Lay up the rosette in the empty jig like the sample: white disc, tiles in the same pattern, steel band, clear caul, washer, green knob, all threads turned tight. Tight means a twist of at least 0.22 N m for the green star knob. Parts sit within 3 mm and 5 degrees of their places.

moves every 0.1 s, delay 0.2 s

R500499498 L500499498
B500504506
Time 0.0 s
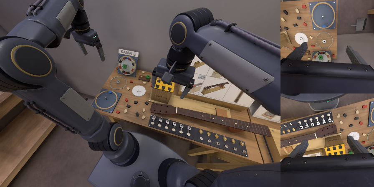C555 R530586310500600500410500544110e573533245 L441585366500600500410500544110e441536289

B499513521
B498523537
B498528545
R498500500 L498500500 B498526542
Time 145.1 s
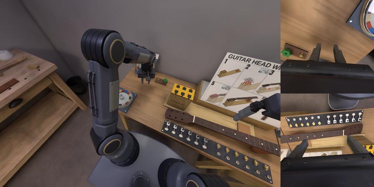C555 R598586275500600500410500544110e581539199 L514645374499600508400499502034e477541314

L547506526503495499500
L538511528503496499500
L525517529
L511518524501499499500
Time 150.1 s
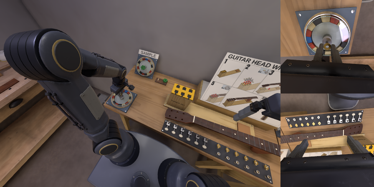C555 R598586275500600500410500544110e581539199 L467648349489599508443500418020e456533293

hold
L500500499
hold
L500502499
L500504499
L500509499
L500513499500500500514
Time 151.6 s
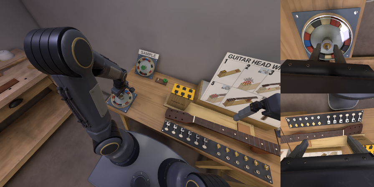C555 R598586275500600500410500544110e581539199 L468653349489599508443500418034e462534297

L519482508500499499500
L538488517500497498500
L551494524499497498500
L554499526499497498500
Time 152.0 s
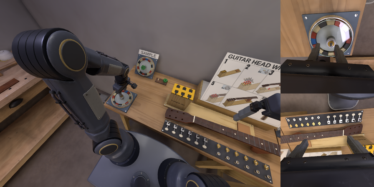C555 R598586275500600500410500544110e581539200 L474646352490599508445501417047e459533294

L556501526499496498500
L556501526499496497500
L556501526499497497500
L556502526499497497500
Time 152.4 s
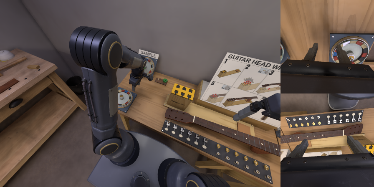C555 R598586275500600500410500544110e581539199 L497646364492600505449500414052e478536303

L555502526499496497500
L553502526499496497500
L553503526499497497500
L551504525499497497500
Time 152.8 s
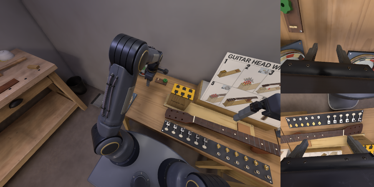C555 R598586275500600500410500544110e581539199 L522646376495600503454500411052e494545312

L549506524499497497500
L545507522500497497500
L534509517500498498500
L521510510500498499500
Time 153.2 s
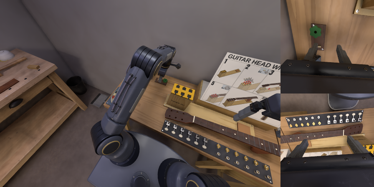C555 R598586275500600500410500544110e581539199 L545649386499600500458500409052e507560322

L510507505
hold
L499499500
hold
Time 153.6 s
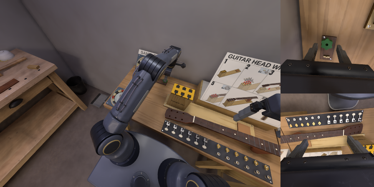C555 R598586275500600500410500544110e580539199 L553653390499600500461500408052e514571327

L499500500
L499506500
L498513500
L498515500
L499513500500500499460
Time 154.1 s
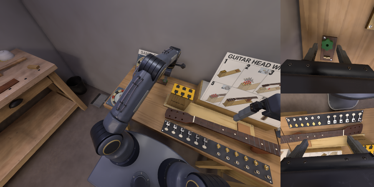C555 R598586275500600500410500544110e581539199 L554655391500600500461500408052e514571327

L499507500500500499460
L499502500500500500460
hold
L499499499500500500460
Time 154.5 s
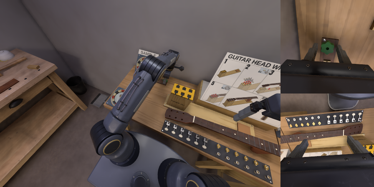C555 R598586275500600500410500544110e581539199 L553659391500600500461500408052e514573328

L499499499500500500464
L499498499
L499491500
L497483499
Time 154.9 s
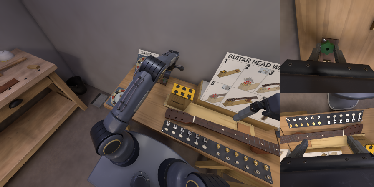C555 R598586275500600500410500544110e581539199 L553660391500600500461500408036e514573328

L488475494500496500500
L476471488500490500500
L464475482500485500500
L454482477500481500500
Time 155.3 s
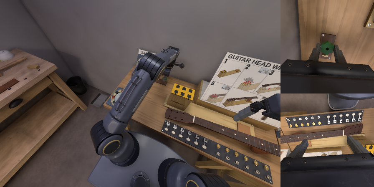C555 R598586275500600500410500544110e580539199 L550652389500600500465500406036e512569326

L449488475500478500500
L448492475500478500500
L448496475499478501500
L448497474499478501500e479478478
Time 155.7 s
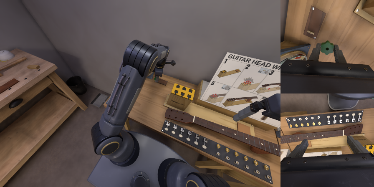C555 R598586275500600500410500544110e581539199 L530645380501600501494501400036e502552317

L448498474500478500500e479480478
L448498475500478500500e476483480
L449498475500478501500
L450499475500478501500
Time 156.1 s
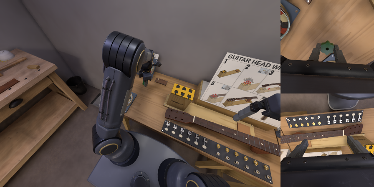C555 R598586275500600500410500544110e581539199 L508644369501600501527500404036e492542307

L451499476499479500500
L452499477499480500500
L453500478500480501500
L458502479500482501500
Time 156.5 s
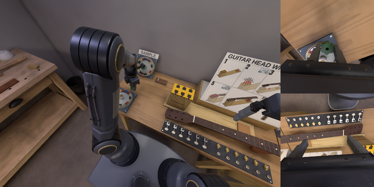C555 R598586275500600500410500544110e581539199 L486643358501600500557500418036e480535299

L466503483500486500500
L476504488500490500500
L487503494
L496501498500499501500
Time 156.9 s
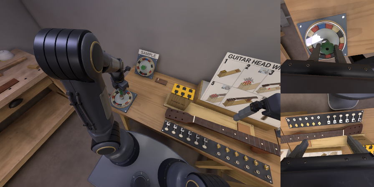C555 R598586275500600500410500544110e581539200 L470644350501600501576500435036e470533293

hold
L500499500500500500500
hold
L500500499
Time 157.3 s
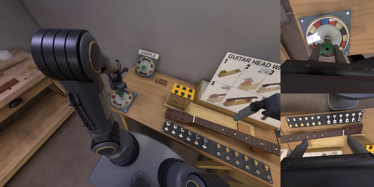C555 R598586275500600500410500544110e581539199 L468645349500600500577500437036e469532292

L501502499
L501504500
L500505500
L499506499
L499507499500504500500
